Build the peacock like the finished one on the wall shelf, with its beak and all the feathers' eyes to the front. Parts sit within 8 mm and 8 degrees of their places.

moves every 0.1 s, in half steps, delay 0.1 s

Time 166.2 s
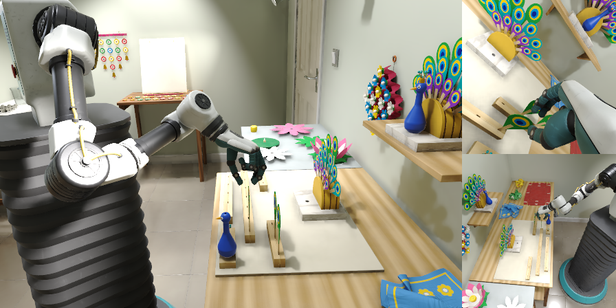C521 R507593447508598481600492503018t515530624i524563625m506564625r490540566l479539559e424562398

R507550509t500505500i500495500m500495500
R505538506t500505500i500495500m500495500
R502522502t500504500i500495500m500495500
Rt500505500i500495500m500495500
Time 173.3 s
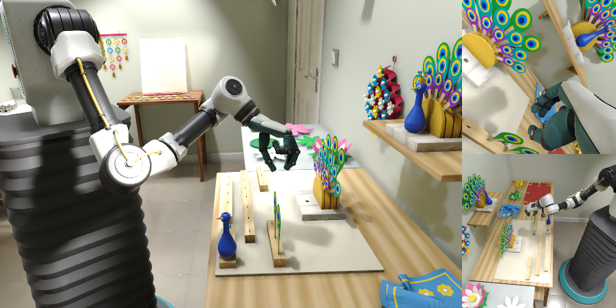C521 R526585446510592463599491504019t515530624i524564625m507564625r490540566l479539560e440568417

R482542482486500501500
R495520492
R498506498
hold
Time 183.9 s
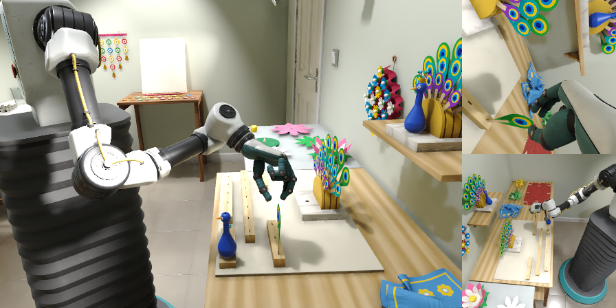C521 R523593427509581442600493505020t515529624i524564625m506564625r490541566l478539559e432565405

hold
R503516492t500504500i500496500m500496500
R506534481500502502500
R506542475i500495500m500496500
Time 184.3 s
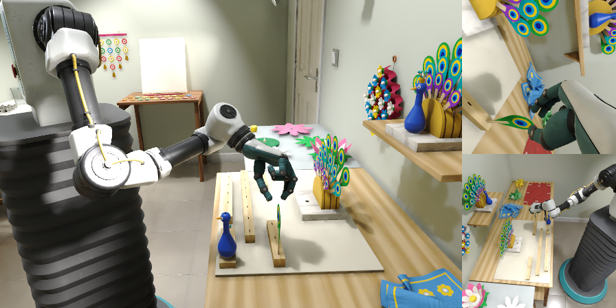C521 R523594427509581442600493505018t515530624i524563625m506563625r490541566l478539559e432565405

R504532482t500503500i500495500m500496500
R501518492t500503500i500495500m500496500
Ri500495500m500496500
R498498502t500503500i500495500m500496500
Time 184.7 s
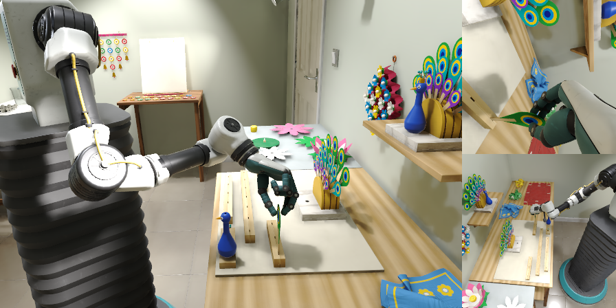C521 R524601423508581442600494504008t515534624i524557625m506558625r490541566l478539559e430565404

Rt500503500i500495500m500496500
R500494502t500503501m500496501
R500490502t499503500m500496500
R498472504t500501500m500499500
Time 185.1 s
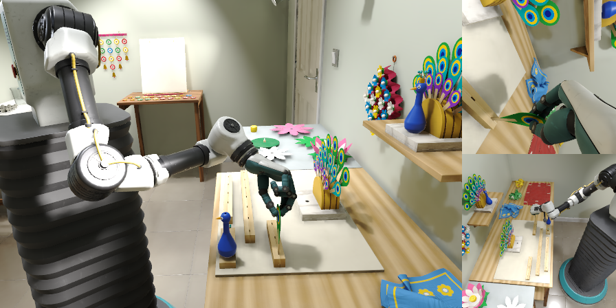C521 R524601423508581442600494504000t516537624i524552626m506553625r490541566l478539559e430564404

R501450506502500500500t500506497i498496498m500498498r500500499
R511430507508500499500t501513495i498493497m499495497r500500497l501501498
R525422508518500500500t502517494i497492497m499493496
R555428509528500501500r500500497l501501497
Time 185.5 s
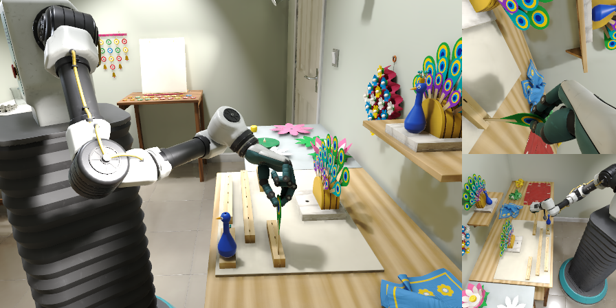C521 R525593423508582444600493504000t515539624i524550625m506552625r490541565l479539559e434559399

R583440508534500501500i498492497r500500497
R599462505538500500500i498491496r500500497l500500498
R600478501542500500500r500500497l500500498
R590496494544500500500
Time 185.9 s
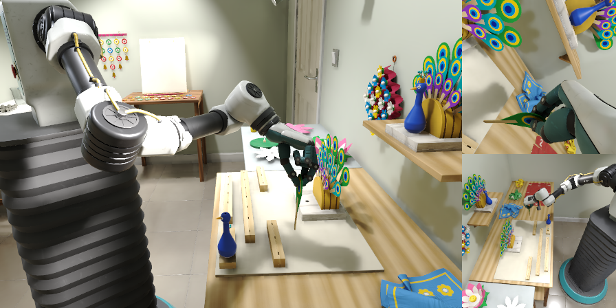C521 R539582425508592462600493503000t515540624i524550625m506552625r490541561l479540556e449540390

R579506489542502498500i498492497r500501497l500501498
R571516485542502498500
R563522488542500498500r500501498l500501498
R557526491542500498500
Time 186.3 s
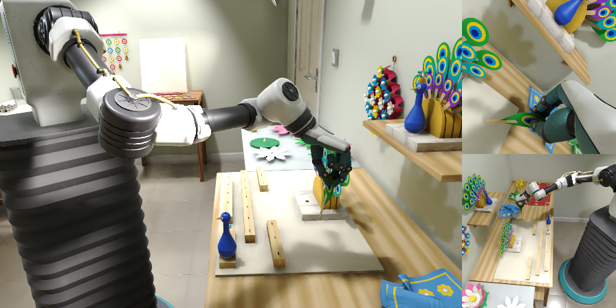C521 R555584424507599490600493500000t515540624i523551625m506552625r490541558l479541553e454536392

R552530495542500498500r499501498l500501498
R545534504540500498500
R541536508540500498500
R536536515540500498500
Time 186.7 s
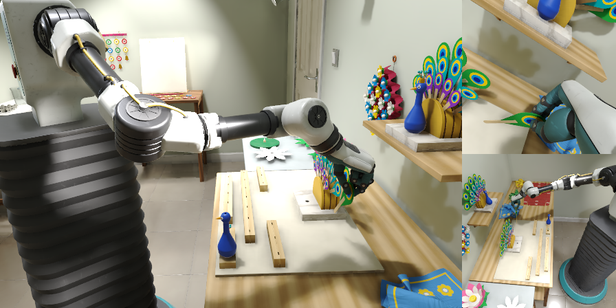C521 R566589423508598518600492498000t515540624i523551625m506552625r490542556l478542551e458541398

R530534519540500498500
R523532526538500498500
R517528531534502499500
R509520531526502500500
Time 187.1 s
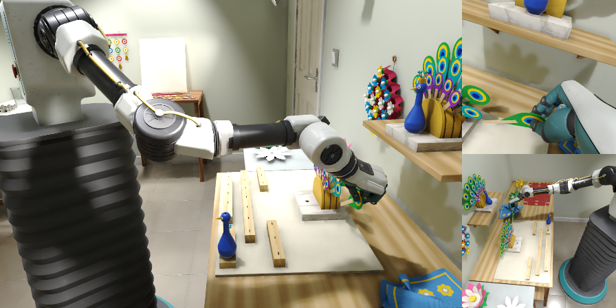C521 R573597427508589544600493496000t515540624i523551625m506552625r490542556l478542551e464544408

R502512526518500498500
R497504514508500499500
hold
hold
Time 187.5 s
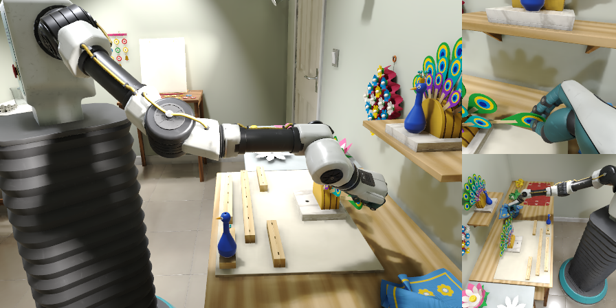C521 R575600432509582556600493495000t515540624i523551625m506552625r490542556l478542551e467545413

hold
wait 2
R492494501
R492494499
hold
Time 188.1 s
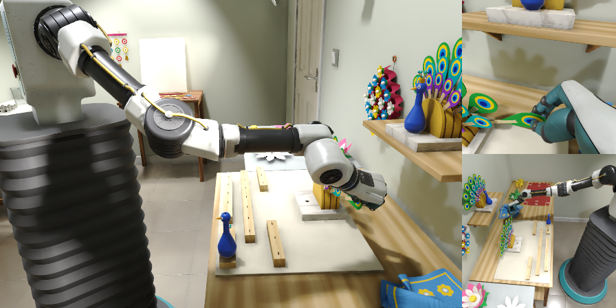C521 R574600432509582556600493494000t515540624i523551625m506552625r490542556l478542551e467545413

hold
hold
R495496511502502500500
R496500516504504502500
R496502518504506502500
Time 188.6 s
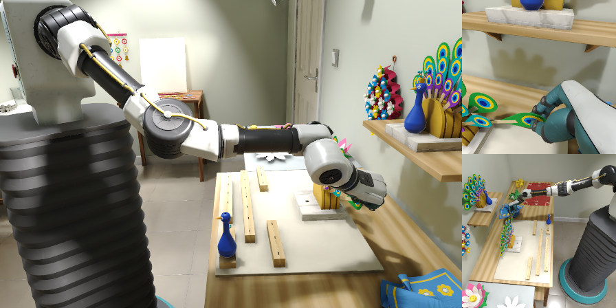C521 R574600432509582556600493494000t515540624i523551625m506552625r490542556l478542551e466546412

R496502516
R494504523
R495508533
R496512543
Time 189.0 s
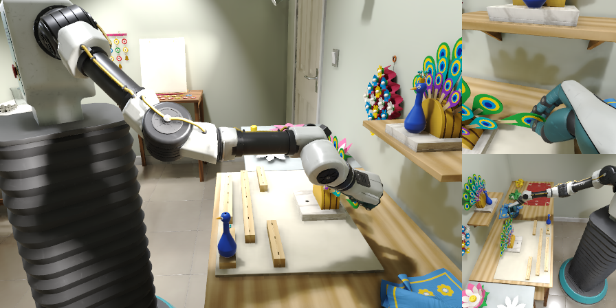C521 R574601436510581557599494491000t515540624i523551625m506552625r490542556l478542551e465548413

R496512543
R496508526
R497500512t501515494m500494497r500501500
hold
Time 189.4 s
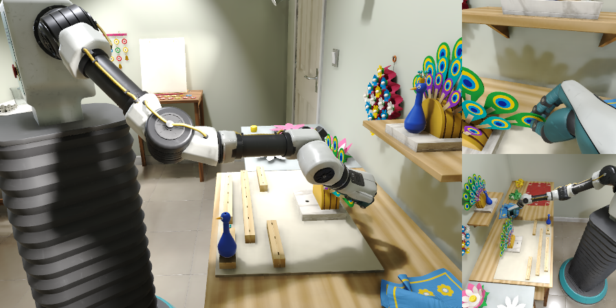C521 R574604443510581557599494491000t515540624i523551625m506552625r490542556l478542551e465551418

hold
R496496500
hold
hold
R496502516
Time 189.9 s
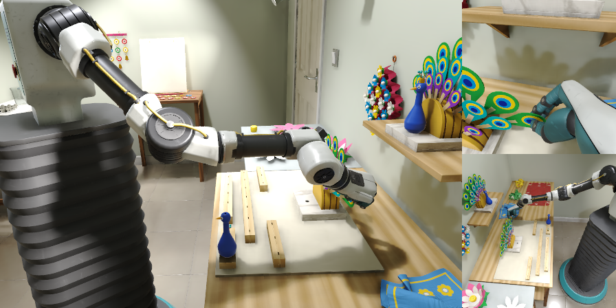C521 R574605443510581557599494491000t515540624i523551625m507552625r490543556l478542551e465551418

R497508528
R497506528
hold
hold
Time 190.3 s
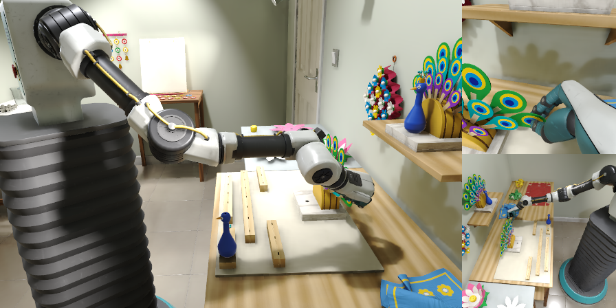C521 R574606447510581557599494491000t515540624i523550625m507552625r490543556l478542551e465552421

hold
Rt501511496i499494497m499496498
R494498505t500504499i500498499m500498499
Rt500499500i500501500m500501500
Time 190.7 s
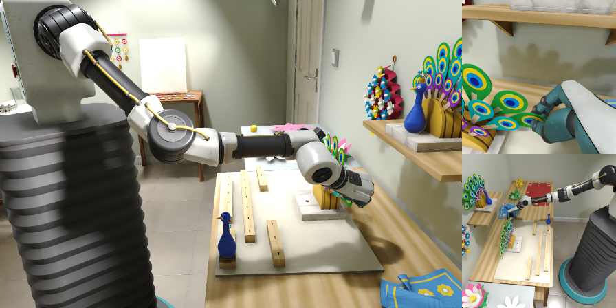C521 R574606447510581557599494491000t515540624i524550625m507552625r490543556l478542551e465552421

Rt500497500i499503500m500503500
R496496502t500495500i500505501m500505500
R497492494t501483500i500517500m500518500r500498504l500498504
R498484478t501473500i501526500m500523500r500499504l500499503
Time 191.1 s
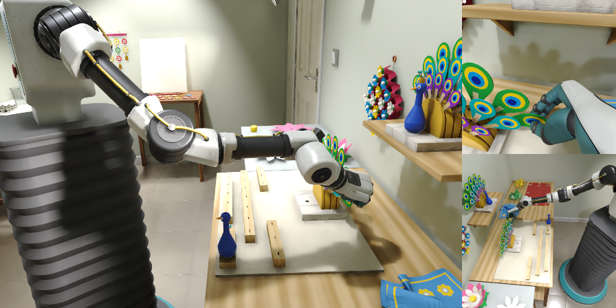C521 R574606447510581557599494491002t514537624i523554625m507555625r490543556l478542551e465553421

R496478460500502500500t500476500i500527499m500525500r500498507l501498506
R491474449498510500500m500516500l500500503
R483474445496520500500r500500503l500500503
R469478453490526501500i500503500r500500502l500500502
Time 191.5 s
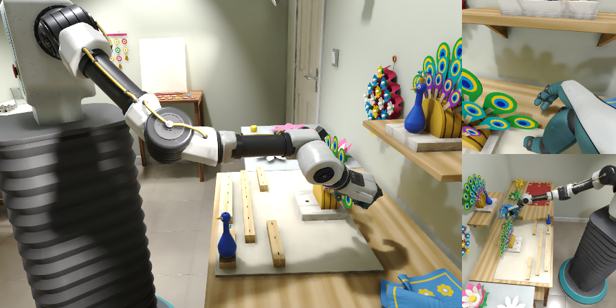C521 R574603439512582556599494487059t515510624i524584625m507584625r490540563l478540557e462551413

R458480464486530499500m499501500r500500502
R447484475484532498500
R440486482484532496500r500500502l501500501
R430488486484534496500
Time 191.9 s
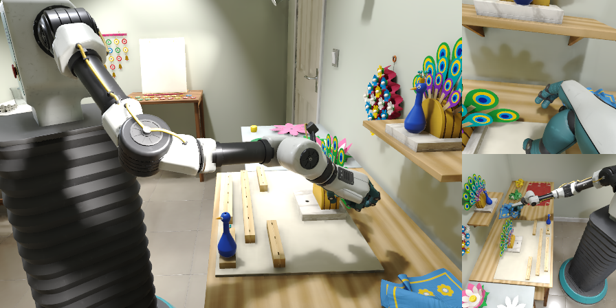C521 R567601432522586546595492471062t515508624i524585625m506585625r490541565l478540558e453551404

R421486489483536494500l501499501
R407484495485538491500
R394482500489538491500
R384480505495538490500
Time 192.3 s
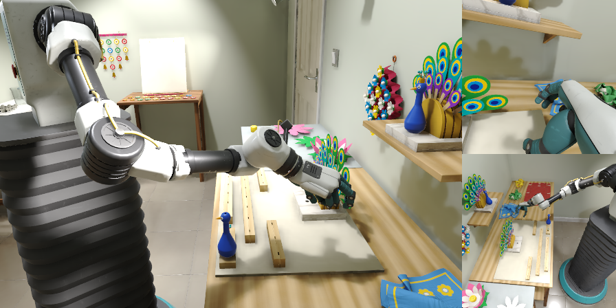C521 R553598429534589530585483451062t515508624i524585625m506585625r490540566l479539560e442549393

R380482505501538492500
R378486505507536491500
R378492503511534493500
R377500499514532495500
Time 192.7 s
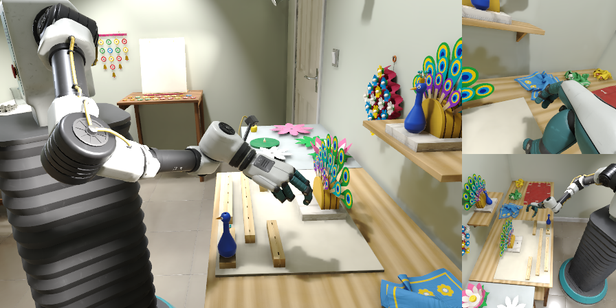C521 R530595429546586519569478431062t515508624i524585625m506585625r490540566l479539560e432545385

R379510493516530497500
R378520485518528496500
R383530479520526498500
R387540474520526500500
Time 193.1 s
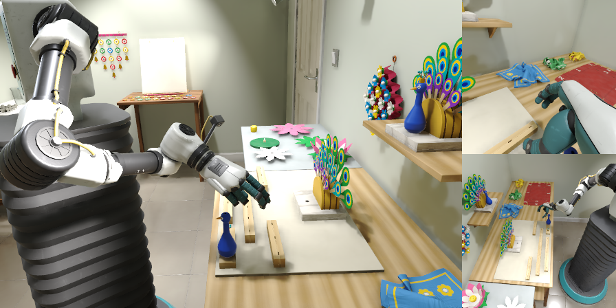C521 R507596428554582518553483417062t515508624i524585625m506585625r490540566l479539560e415547382

R397550472520526500500
R413560472520526500500
R436570478518526500500
R467566487514522501500
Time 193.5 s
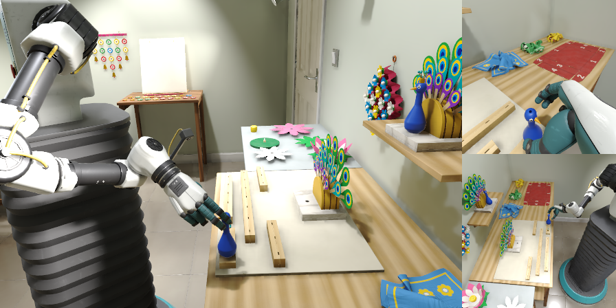C521 R486605422558579519537495407062t515508624i524585625m506585625r490540566l479539560e394548385

R494550499508514501500
R508530503502508502500
hold
R502502504
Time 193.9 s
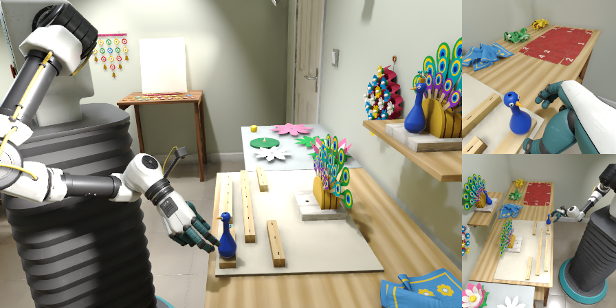C521 R483616421560578518526502404062t515508624i524585625m506585625r490540566l479539560e387554393

hold
hold
hold
hold
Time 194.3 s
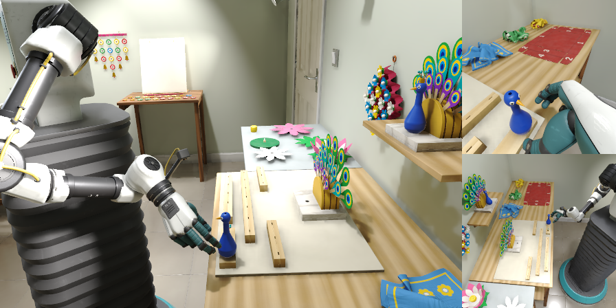C521 R483616421560578517526501403062t515508624i524585625m506585625r490540566l479539560e387555393

R502498504
R504498504
R504498504
hold
hold
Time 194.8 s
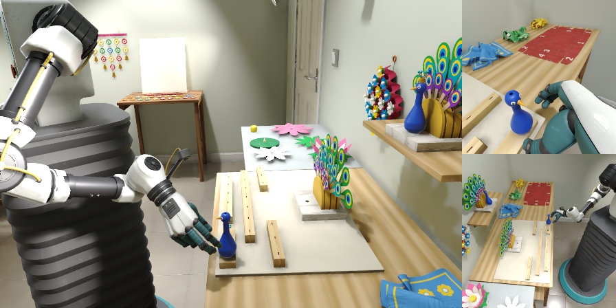C521 R484617421560578517526501403062t515508624i524585625m506585625r490540566l479539560e387556393

hold
R523520510t500513500i500488500m500488500
R544542514
R548546516t500512500i500488500m500488500
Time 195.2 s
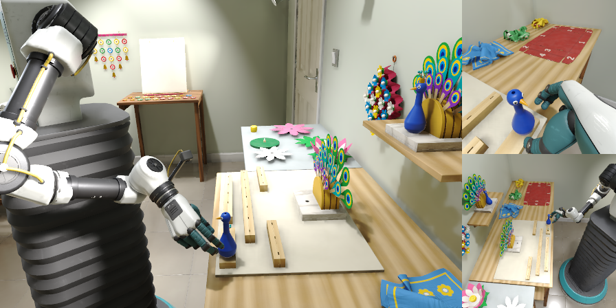C521 R486619422560578517526501403049t515514624i524579626m506579625r490540566l479539560e388557394

R533532511t501502500i500499500m500499500r500500499
R517514508t501510498i499495499m500495499r500500497l500501498
Rt502523495i498489498m500491497l500500497
Rt502528492i498483496m500488496r500500497
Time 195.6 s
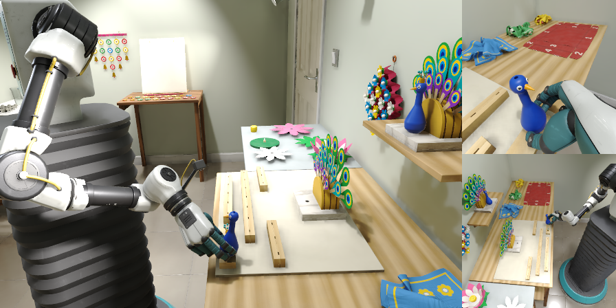C521 R492625423560578517526501403039t515520624i524576625m506573625r490540565l479539558e392563400

Rt502526493r500500497l501500498
Rt502526492i498482496m500487496r500500497l501501498
Rr500500497l501501498
R500498502r500500497l500500498
R500494502l500500498
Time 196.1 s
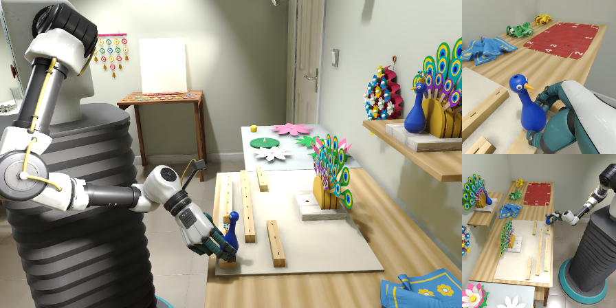C521 R492625423560578517526501403036t515522624i524575625m506572625r490540561l479540555e392563401

R500474504t503525493m500488497r500501497l500500498
R503452506t502522494i498485497m500490497l500501498
R511434513498500498500t502515497i498488498m500493498r500501498l500501498
R525430526t502514497i499489498m500494498r500501498
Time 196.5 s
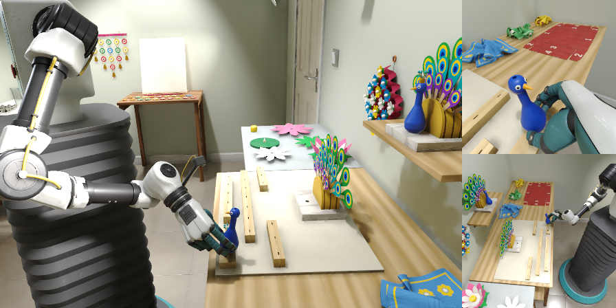C521 R492619423560578517526501403036t515522624i524575625m506572625r490541557l479540552e394561397

R547434548496500496500l500501499
R564444566494500497500i499490498r499501499
R576458577494500497500r499502499
R580468581492500497500t501517496i498489498
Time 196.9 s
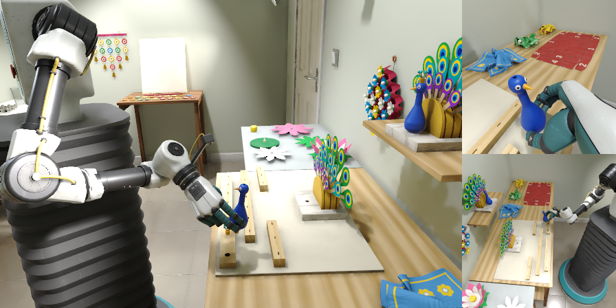C521 R500609431561578515526499403037t515521624i525575625m506572625r490542556l478542551e399567403

R580476581492500497500
R582480583491498495500
R580486583493498495500t502518496i499488498m500493498
R580492583493500495500
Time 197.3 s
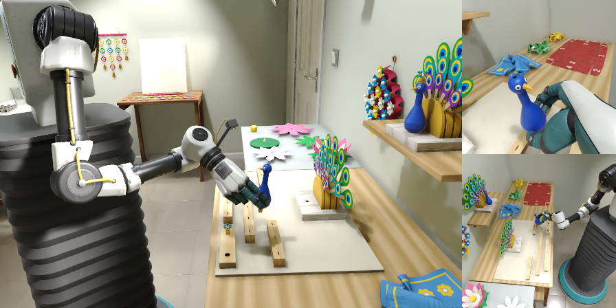C521 R516604446563577511526493404037t515521624i524575625m506572625r490543555l478542551e410578426

R578498583496500496500
R578504583
R578508585504498496500
R576512585508500495500t502520496i498487498m500492498
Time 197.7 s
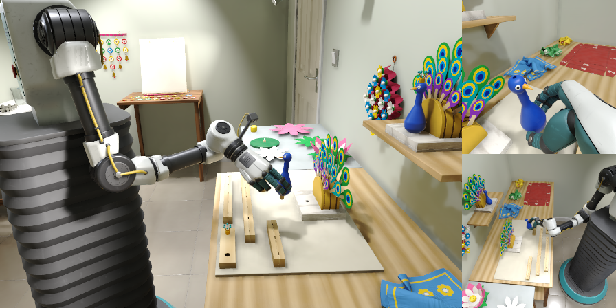C521 R532604462565576509526489404037t515521624i525575625m506572625r490543555l478542551e424581446

R572518584510500495500t502523494i498486497m500491497
R570526578510498497500t503525494i498485497m500490497
R559538567508498497500t503524494
R545546552508500497500t503523494i498486497m500491497
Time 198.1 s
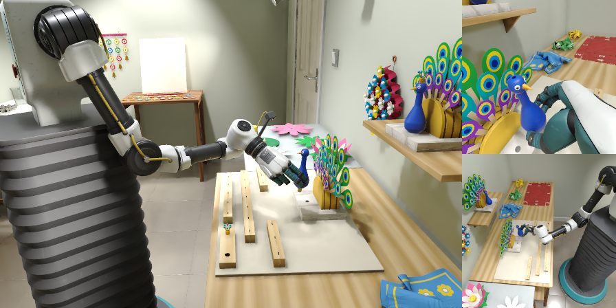C521 R547608478566574513526493404037t515521624i525574626m506571625r490543555l478542551e437576462

R525544532506500499500t502522494
R509534513t502521495i498487497m500492498
R500516502
Rt502514497i498490498m500495499
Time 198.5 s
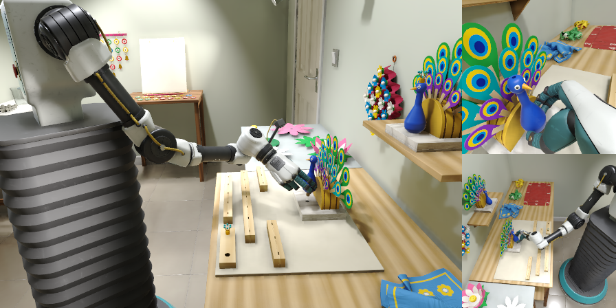C521 R555617486567573516526497404037t515521624i524574625m506571625r490543555l478542551e444572469

hold
hold
hold
hold
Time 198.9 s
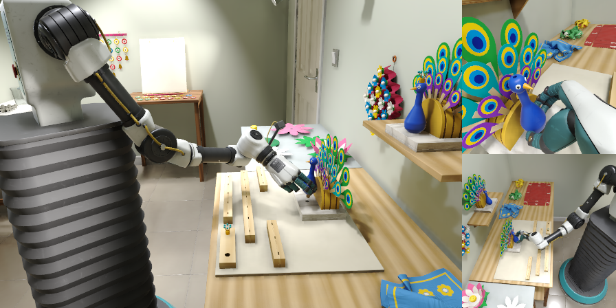C521 R554617485567573516526497404037t515520624i524575625m506572625r490543555l478542551e444572469

R494496499
R494496497t501516497
hold
hold
hold
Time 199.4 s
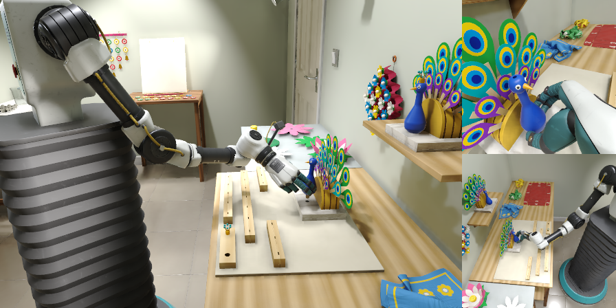C521 R554617485567573516526497404037t515520624i524575625m506572625r490543555l478542551e444572468

R496500502501502492500
R492504503502504484500
R490506503502506482500
R492502501501504486500
R496506500501502492500
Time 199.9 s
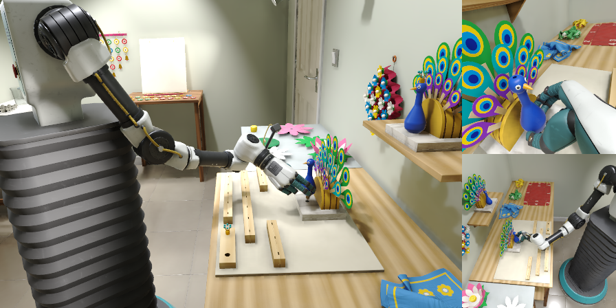C521 R553618485573567515524496403037t515520624i524575625m506572625r490543555l478542551e443573468

R496512498
R498512500
R498512500
hold
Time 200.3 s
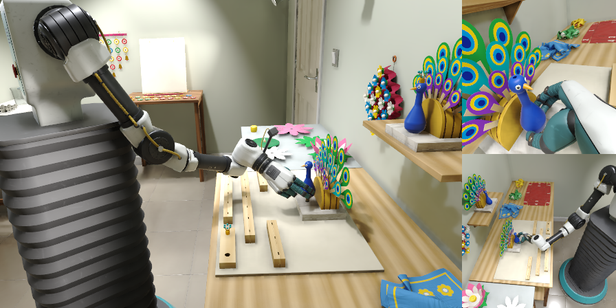C521 R553621485575564515523495403037t515520624i524575625m506572625r490543555l478542551e443572469

hold
Rt501517496i499489498m500494498
Rt501516497i499490498m500495498
hold
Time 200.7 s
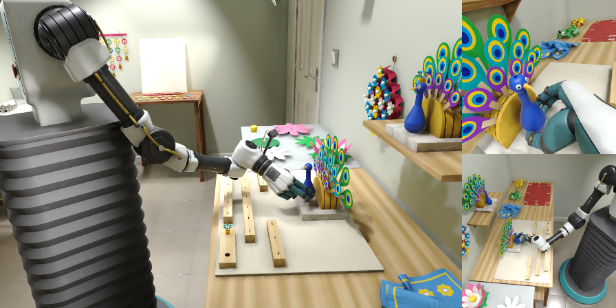C521 R553622485575564515523495403037t515520624i524575625m506571625r490543555l478542551e443572469

hold
R498508500
R498518500
R498518500t501517496i499489498m500494498
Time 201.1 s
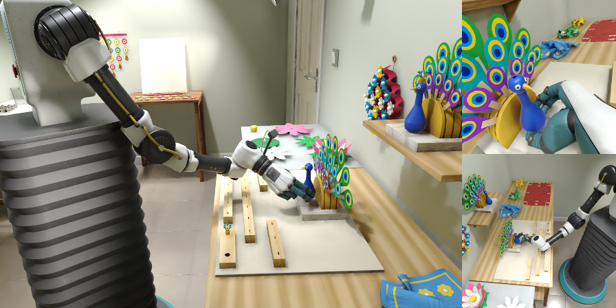C521 R553622485575564515523496403037t515520624i524574625m506571625r490543555l478542551e444572469

hold
hold
Rt501521495i498488498m500493498
Rt501524494i498486497m500492498
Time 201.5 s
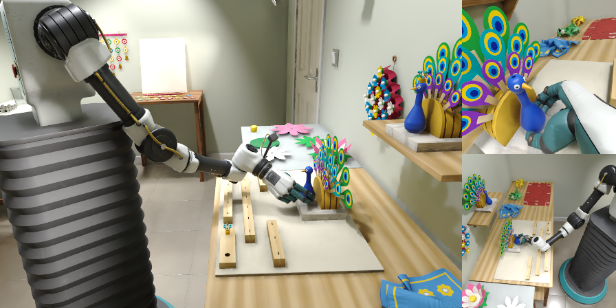C521 R553625485575564515523495403037t515521624i524574625m506571625r490543555l478542551e445571469

Rt500512498i499493499m500496499
Rt500499500i501500500m499500500
R498500500t500497500i500502500m500502500
Rt500496500i500504500m500504500
Rt500493500i499508500m501510500r500499502l500499501
R496492500r501496503l501497503
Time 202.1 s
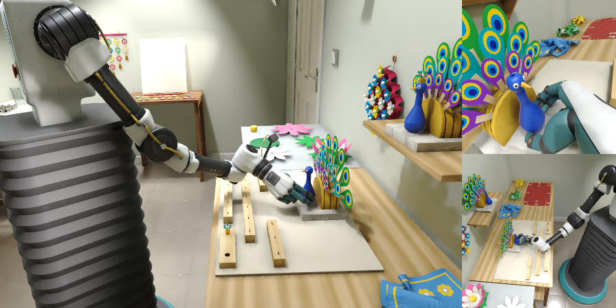C521 R553625485575564515523495403044t515517624i525578626m506574625r490543555l478542551e445571469

R486484499i499503500r500499505l501498505
R471474495t500499500m500502500r500499504
R461466494r500500506l500500502
R455460490r500499505l500500502
